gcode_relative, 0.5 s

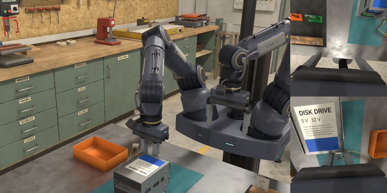R 575 -52 98, 0 -1 -100, 0 -100 1, 31. L 425 136 209, 0 0 -100, 0 -100 0, 110. Base. Camera 1347 507 645, -75 -57 -33, -61 80 1

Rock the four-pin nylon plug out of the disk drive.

T1 G91 G1 X-5.4 Y0.8 Z-1.0 A0.0 B0.1 C0.5 S0.0
T2 G91 G1 X0.3 Y0.2 Z-0.2
